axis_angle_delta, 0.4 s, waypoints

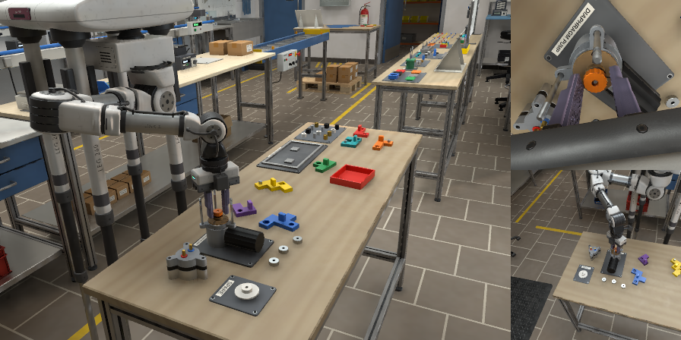R 577 -92 98, -1 0 -100, 38 93 -1, 31. Base. Camera 1315 -788 628, -60 70 -39, 76 64 -4

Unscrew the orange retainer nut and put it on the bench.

position: 0.0 0.0 0.0; rotation: -0.01 0.00 -1.00 57.7
base: 0.0 0.0 0.0
